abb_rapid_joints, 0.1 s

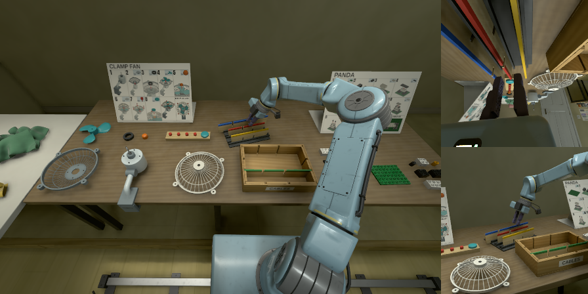R joints 33 60 57 82 -45 67 -106, 650 54 108, -4 42 -91, -95 -28 -9, 19. Torso joints 511. Camera 17 186 674, 65 1 -76, 2 -100 0
MoveAbsJ [32.7,59.8,57.5,82.3,-44.6,67.5,-105.9], vmax, fine, tool0;
g_MoveTo 19.0;
Set_torso [510.5];

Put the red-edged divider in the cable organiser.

MoveAbsJ [32.4,59.9,57.4,81.9,-44.6,67.6,-106.0], vmax, fine, tool0;
